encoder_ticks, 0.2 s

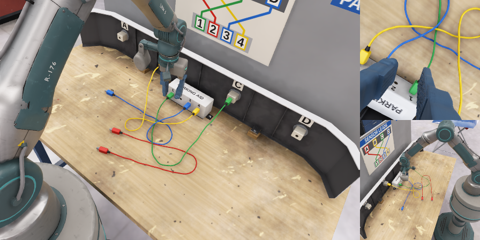R joints -6 42 98 0 39 -10, 608 65 935, 2 0 -100, -30 96 -1, 33. Torso joints 243. Base. Camera 27 -359 1594, 57 35 -75, 60 -80 9
1974,2526,3158,2044,2494,1929,33,243,0,0,2048

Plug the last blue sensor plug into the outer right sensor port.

1913,2500,3175,2046,2509,1784,33,243,0,0,2048
